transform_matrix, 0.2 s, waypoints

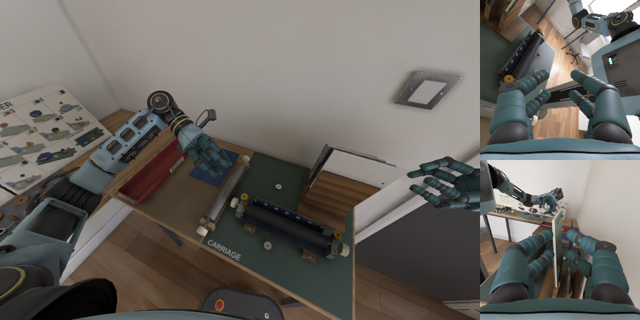R 410 -353 290, 17 99 -2, 97 -17 18, 18, tips 19 -17 131, 19 17 131, -19 17 131, -19 -17 131. L 393 105 261, -47 -77 -42, -70 4 71, 30, tips 19 23 131, 19 -23 131, -19 -23 131, -19 23 131. Base. Camera 132 12 586, 67 11 -74, 16 -99 0
right matrix: -0.170 0.970 0.171 0.410 0.045 -0.166 0.985 -0.353 0.984 0.176 -0.016 0.290; gripper: 0.018; thumb: 0.019 -0.017 0.131; index: 0.019 0.017 0.131; middle: -0.019 0.017 0.131; ring: -0.019 -0.017 0.131
left matrix: 0.536 -0.701 -0.470 0.393 -0.632 0.036 -0.774 0.105 0.560 0.712 -0.424 0.261; gripper: 0.030; thumb: 0.019 0.023 0.131; index: 0.019 -0.023 0.131; middle: -0.019 -0.023 0.131; ring: -0.019 0.023 0.131
base: 0.000 0.000 0.000

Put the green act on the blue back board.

right matrix: -0.168 0.966 0.197 0.409 0.049 -0.191 0.980 -0.348 0.985 0.175 -0.015 0.289
left matrix: 0.536 -0.702 -0.470 0.393 -0.632 0.035 -0.774 0.106 0.560 0.712 -0.425 0.261; thumb: 0.019 0.024 0.130; index: 0.019 -0.024 0.131; middle: -0.019 -0.024 0.131; ring: -0.019 0.024 0.131
